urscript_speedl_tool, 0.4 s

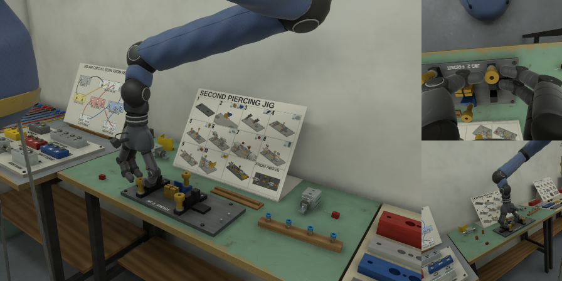R -194 462 915, 0 100 0, -72 0 70, 29, tips 0 -27 158, 15 24 160, -15 25 160. Base. Camera 521, 1 34 94, 100 -2 0

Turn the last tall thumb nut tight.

speedl(in_tool([-0.002, 0.000, -0.001, 0.00, 0.01, -1.72]), a=5)
rq_move(206)
set_thumb([0.000, 0.000, 0.000])
set_index([0.000, 0.000, 0.000])
set_middle([0.000, 0.000, 0.000])
set_base([0.000, 0.000, 0.000])
